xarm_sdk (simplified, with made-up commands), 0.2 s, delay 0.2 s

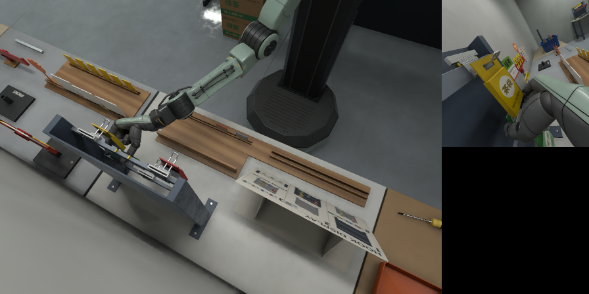R 910 -296 221, 93 4 -36, 4 -100 1, 28, tips 20 24 148, 19 88 150, 8 54 76, -13 51 67. Base. Camera 972 217 997, -30 -28 -91, -53 85 -8
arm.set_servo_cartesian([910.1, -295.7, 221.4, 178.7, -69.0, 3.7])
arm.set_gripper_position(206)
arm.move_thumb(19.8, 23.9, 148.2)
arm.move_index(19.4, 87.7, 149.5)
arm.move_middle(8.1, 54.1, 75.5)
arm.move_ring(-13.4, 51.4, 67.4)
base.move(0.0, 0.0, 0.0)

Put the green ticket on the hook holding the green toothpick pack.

arm.set_servo_cartesian([914.2, -295.2, 219.2, 178.3, -59.3, 4.0])
arm.set_gripper_position(92)
arm.move_thumb(20.3, 35.8, 146.2)
arm.move_index(20.9, 75.9, 147.6)
arm.move_middle(8.2, 53.3, 76.1)
arm.move_ring(-13.3, 51.1, 67.6)
base.move(0.1, 0.0, 0.0)
